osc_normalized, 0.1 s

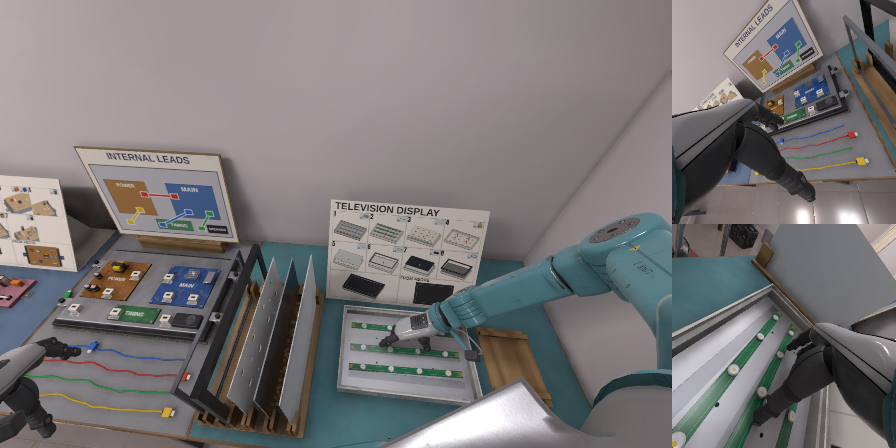R 304 -294 23, 0 0 -100, 43 90 0, 72, tips 15 -12 123, 15 106 123, 6 43 74. L 375 347 246, 0 0 -100, -100 0 0, 96, tips 15 12 123, 21 -106 124, 4 -106 125. Base. Head -20 45. Camera 96 -28 751, 67 -25 -70, -35 -94 0

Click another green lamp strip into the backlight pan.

[-0.006, 0.001, -0.015, 0.000, 0.000, 0.000, -0.49, 0.000, 0.000, 0.000, 0.000, 0.000, 0.000, 0.000, 0.000, 0.000, 0.000, 0.000, 0.000, 0.000, 0.000, 0.000, -1.00, 0.000, 0.000, 0.000, 0.000, 0.000, 0.000, 0.000, 0.000, 0.000, 0.000, 0.000, 0.000, 0.000, 0.000]
